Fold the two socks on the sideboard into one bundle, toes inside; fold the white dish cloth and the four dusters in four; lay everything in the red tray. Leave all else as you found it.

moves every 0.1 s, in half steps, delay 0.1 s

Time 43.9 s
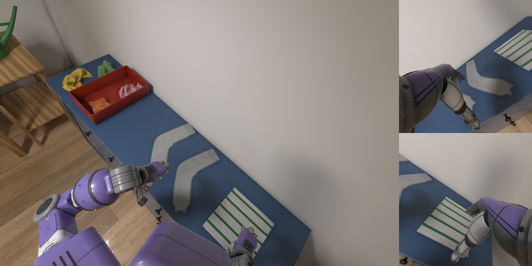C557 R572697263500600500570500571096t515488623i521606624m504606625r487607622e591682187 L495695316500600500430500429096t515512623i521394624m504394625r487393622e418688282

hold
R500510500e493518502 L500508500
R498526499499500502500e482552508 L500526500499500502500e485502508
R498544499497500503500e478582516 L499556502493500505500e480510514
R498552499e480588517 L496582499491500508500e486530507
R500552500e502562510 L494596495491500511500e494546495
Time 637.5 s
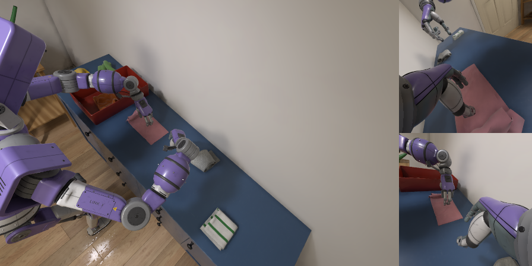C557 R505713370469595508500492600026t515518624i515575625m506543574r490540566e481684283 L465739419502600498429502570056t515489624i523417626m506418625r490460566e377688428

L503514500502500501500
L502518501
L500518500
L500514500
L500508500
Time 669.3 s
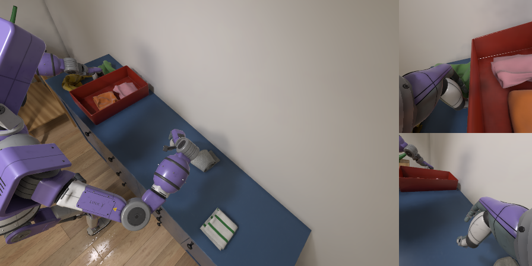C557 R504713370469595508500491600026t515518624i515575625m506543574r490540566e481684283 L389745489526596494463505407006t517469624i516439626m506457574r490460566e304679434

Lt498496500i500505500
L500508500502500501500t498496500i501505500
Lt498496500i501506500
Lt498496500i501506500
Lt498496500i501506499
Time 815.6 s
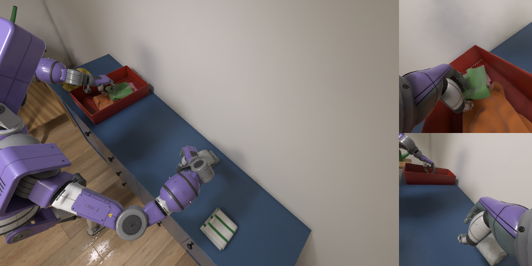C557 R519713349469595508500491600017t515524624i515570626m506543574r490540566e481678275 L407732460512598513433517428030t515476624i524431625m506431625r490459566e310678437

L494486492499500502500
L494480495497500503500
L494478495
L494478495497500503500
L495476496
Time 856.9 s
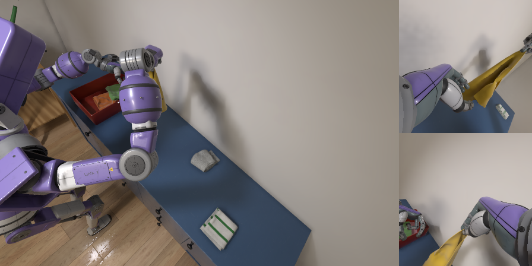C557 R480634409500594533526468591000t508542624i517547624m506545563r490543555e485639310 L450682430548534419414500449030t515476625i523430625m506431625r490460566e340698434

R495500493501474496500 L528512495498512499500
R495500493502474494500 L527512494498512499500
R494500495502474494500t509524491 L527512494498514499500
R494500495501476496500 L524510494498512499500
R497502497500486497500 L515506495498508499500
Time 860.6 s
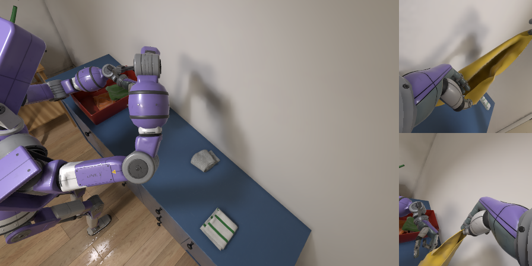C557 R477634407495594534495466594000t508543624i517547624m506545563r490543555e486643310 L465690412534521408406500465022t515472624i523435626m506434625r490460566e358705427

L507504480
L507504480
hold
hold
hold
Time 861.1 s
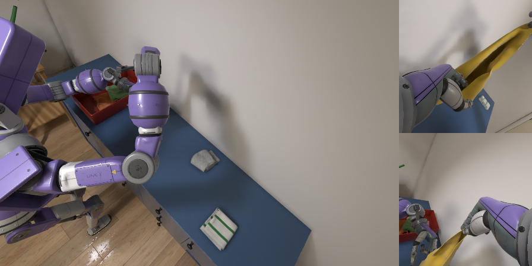C557 R477634407495594534495466594000t508543624i517547624m506545563r490543555e486643310 L467691408534521408406500465022t515472624i523435626m506434625r490460566e358706426

hold
hold
hold
hold
hold
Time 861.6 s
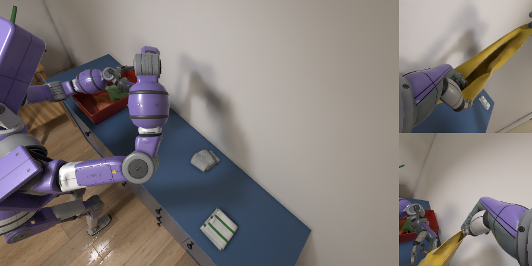C557 R477634407495594534495466594000t508543624i517547624m506545563r490543555e486643310 L467691408534521408406500465022t515472624i523435626m506434625r490460566e358706426

hold
hold
hold
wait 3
L503500500t500495500i500506500m500505500
L506500500
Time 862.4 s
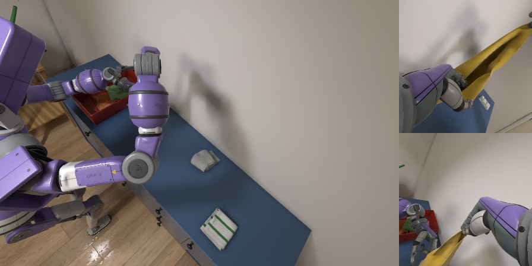C557 R477634407495594534495466594000t508543624i517547624m506545563r490543555e486643310 L466691408534521408406500465022t515472624i523435626m506434625r490460566e358706426

Li500507499m500505500
Lt500496500i500507499m500505500
Lt500496500i500506500m500505500
Lt500496500m500505500
Lt500496500i500505500m500506500
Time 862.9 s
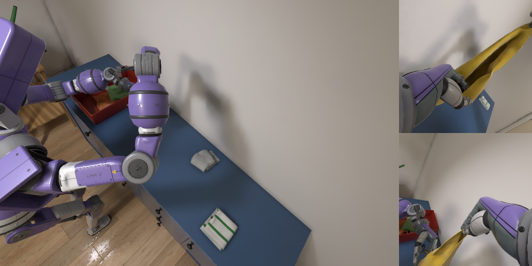C557 R477634407495594534495466594000t508543624i517547624m506545563r490543555e486643310 L467691408534521408406500465007t515465624i523445625m506442626r490460566e359706426

Lt500496500i500506499m500505500
Lt500496500i500506499m500506500
Lt500495500i500505499m500506500
Lt500494500
Lt500493499i499503499m500503498
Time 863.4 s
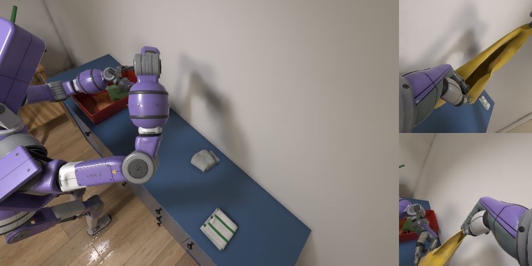C557 R477634407495594534495466594000t508543624i517547624m506545563r490543555e486643310 L467691408534521408406500465000t515463625i524450626m507449626r490460566e359706426

Lt501487496i498506498m499507496r500500499
Lt502479492i496510496m498511494r500500497
Lt502474489i496513495m498513493
Lr500500497
Lr500500497
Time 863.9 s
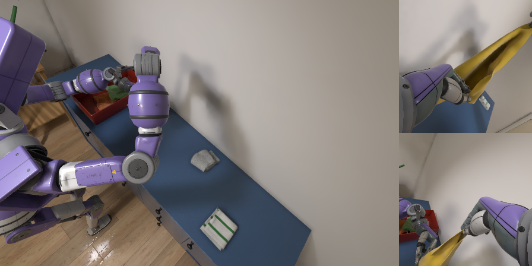C557 R477634407495594534495466594000t508543624i517547624m506545563r490543555e486643310 L467691408534521408406500465000t515460625i525452625m505453625r490460564e359706426

Li494509496r500500497
Lr500500497
Lr500500497
Li497511495
Li497511495r500499498
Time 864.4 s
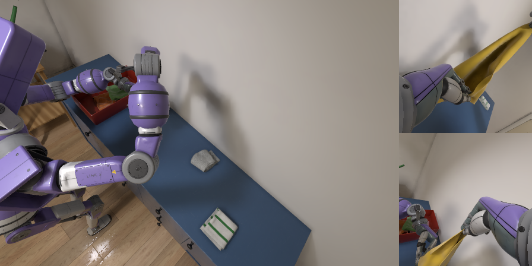C557 R477634407495594534495466594000t508543624i517547624m506545563r490543555e486643310 L467691408534521408406500465000t514460625i523452625m506453625r490460559e359706426

Lr500499498
Li495508496
R504502495499502502500 L499498502503498503500i496510495r500499499
R513508488496512502500 L494490510512494505500
R519514482495520503500 L488484516519492509500r499499499
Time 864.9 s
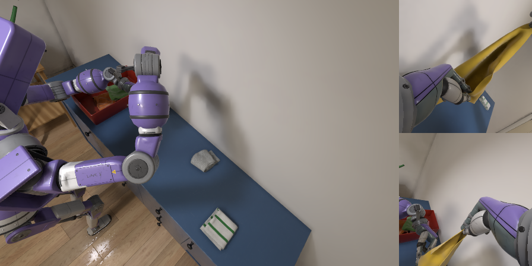C557 R478634407495594534496466594000t508543624i517547624m506545563r490543555e486643310 L467691408535522409406500465000t515459625i525452625m506452625r490459557e359705426

R521514479495522503500 L484482518522490511500i494510496r499499499
R522514477493522505500 L486482519525490511500
R521514479493522505500 L487482518525490511500r500499500
R523516480492522503500 L488482516522490511500i496511495
R521514479493520502500 L487482518522490511500
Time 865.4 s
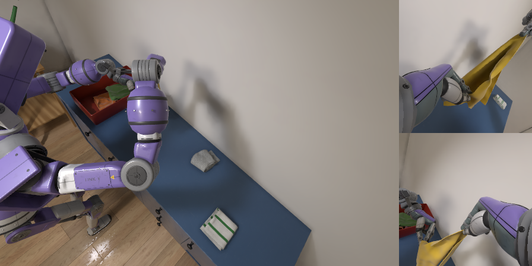C557 R484638401498596529516472595000t508543624i517547624m506545563r490543555e486643304 L464687414539543419410500456000t514459625i523452625m506453625r489457556e354696433

R521514479495520503500 L488482516522490511500i497512495
R520518480495520503500e499494480 L494480510522492511500
R517520483495518503500 L498482506521494513500
R517518483495516503500 L499482504521494513500i495510496
R519520484493516505500 L502482504521494513500
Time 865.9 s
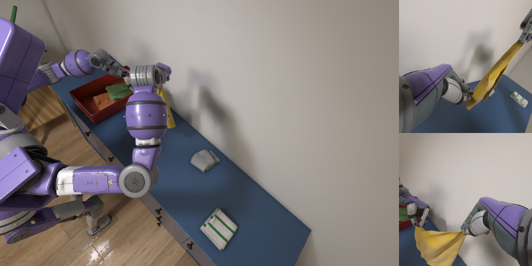C557 R490643395500597524535478591000t508543624i517547624m506545563r490543555e486643299 L462682418540564434414500448000t515459625i526453625m506453625r490457556e354685439

R519520484493516505500 L502482504521494513500
R517520483495516503500 L502482504521494513500
R517520483495518503500 L499482504521494513500
R517518483495518503500 L500482503521494516500
R517518483495516503500 L500482503519494514500
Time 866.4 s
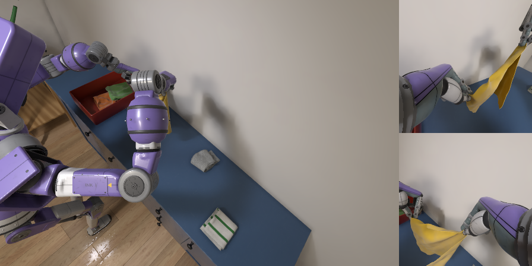C557 R494648391499598518550484585000t508543624i517547624m506545563r490543555e486644296 L461678420534580451418500443000t515459625i525453625m506453625r490457556e360675440

R517522483495514503500 L502482504521494513500
R516524488495512503500 L503480500522496514500e528452498
R514526491495510503500 L505480497522496517500e531448495
R514526491495510503500 L505480497522496517500
R514526491495510503500 L507480495522498517500
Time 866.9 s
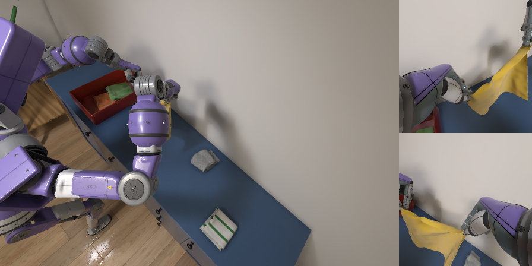C557 R498654387498599514559490580000t507543624i517547624m506545563r490543555e486645294 L462674420525591467420500440000t515459625i525453625m506453625r490457556e365666440

R512528492496510505500 L507480495521498518500
R512528492496508505500 L507480495522498517500
R514526491495508503500 L507480498522498517500
R514526491495510503500 L507480498522496517500
R512526492496510505500 L507482495522496517500
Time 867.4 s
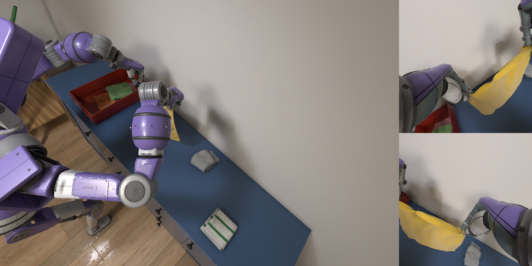C557 R502662384495599509567496574000t507543624i517547624m506545563r490543555e486648293 L463668420508599489422500438000t515459625i525453625m506453625r490457556e377652434

R509524492496508505500 L505484494519498514500
R507512495
hold
L500500503500500500500
hold
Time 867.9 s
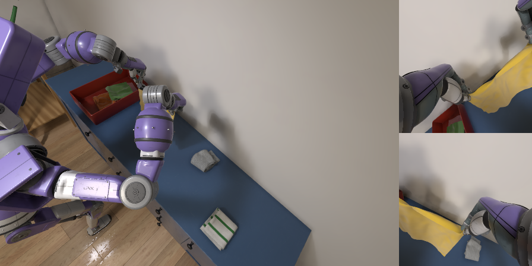C557 R504666383493599508570499571000t507543624i517547624m506545563r490543555e487649293 L464666420501600500423500437000t515459625i525453625m506453625r490457556e380648432

hold
hold
hold
hold
hold
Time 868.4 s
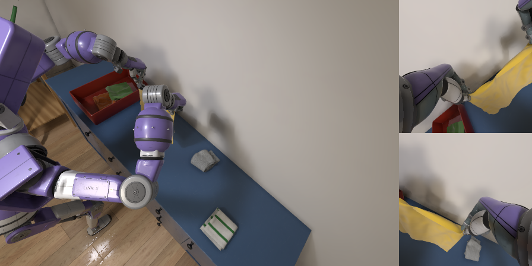C557 R504666383493599508570499571000t507543624i517547624m506545563r490543555e487649293 L464666420501600500423500437000t515459625i525453625m506453625r490457556e380648432

hold
hold
hold
hold
hold
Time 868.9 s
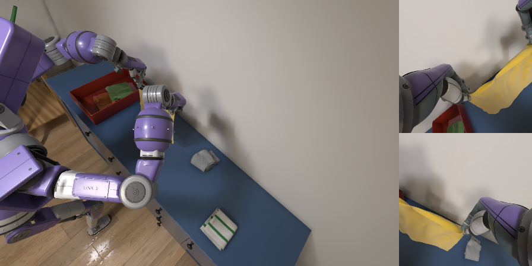C557 R504666383493599508570499571000t507543624i517547624m506545563r490543555e487649293 L464666420501600500423500437000t515459625i525453625m506453625r490457556e380648432

hold
hold
hold
hold
hold
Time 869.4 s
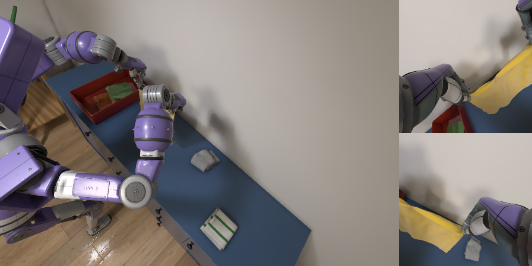C557 R504666383493599508570499571000t507543624i517547624m506545563r490543555e487649293 L464666420501600500423500437000t515459625i525453625m506453625r490457556e380648432

hold
hold
hold
R506508505501510498500 L503508505501500498500
R511516509503518497500t509522492i503482491 L509514511503502497500t502479491i495509496m499509495
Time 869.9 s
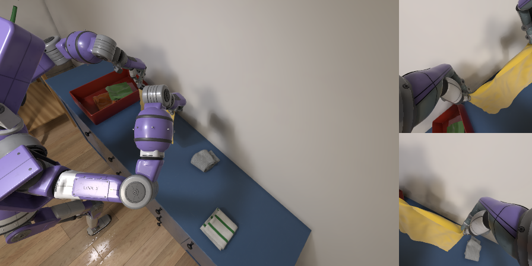C557 R504666383493599508570499571000t507543624i517547624m506545563r490543555e487649293 L464666420501600500423500437000t515459625i525453625m506453625r490457556e380648432

R514518512503520497500t509520493i503483492 L514518515504502498500t502480492
R514516512503522497500t509519493i503484492 L514516515504502498500t502481493i496508497m499508496
R514516512504522498500i502485493 L512518513504502495500t501481493
R512516513505522497500t508518494 L511518515t501482493
R512518513504522495500i502486493 L511518515503502497500m498507496
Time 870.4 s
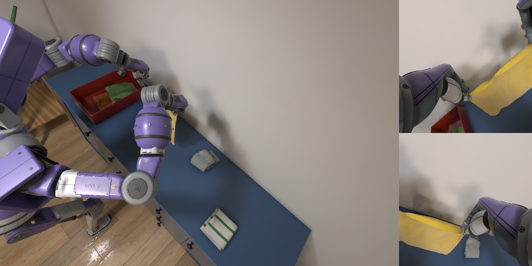C557 R507670386497599511582496557000t508543624i518547624m506545563r490543555e487650295 L467670424503600503422504438000t516459625i524452625m508453625r490457556e380651432

R514518512503520497500e501498514 L512516513504502495500
R514518512503520497500 L512518513504500495500t501483493e497506503
R514516512504522495500 L511518515504500498500
R514516512505522497500i501487494 L511514515505502497500
R512518510503520497500t508517494 L511518512t501483494
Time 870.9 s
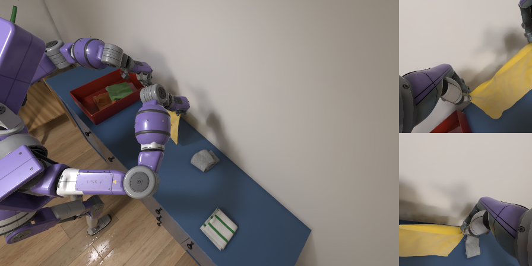C557 R511675389503599515592492539000t508543624i518546624m506545563r490543555e487650299 L470675428506600506421508439000t516460625i524452625m508453625r490457556e380653433

R508516507501512498500 L506516508
R502516501500504500500 L502514501
R498516499t508516495 L498516499501500498500
R497516497i500487494 L497516497
R498516499 L498516499
